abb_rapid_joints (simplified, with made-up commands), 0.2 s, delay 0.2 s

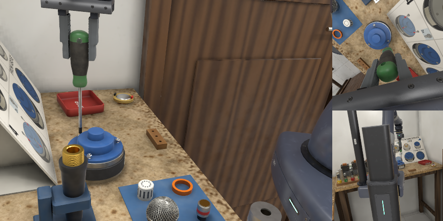R joints 7 36 73 0 72 -102, 555 -62 226, 0 0 -100, 100 8 0, 33. Torso joints 518. Camera 401 496 392, -1 -91 -42, -99 -3 11
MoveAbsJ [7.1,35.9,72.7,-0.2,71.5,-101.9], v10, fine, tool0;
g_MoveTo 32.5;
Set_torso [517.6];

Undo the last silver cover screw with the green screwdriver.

MoveAbsJ [7.2,36.2,72.1,0.0,72.0,-49.8], v20, fine, tool0;
g_MoveTo 23.4;
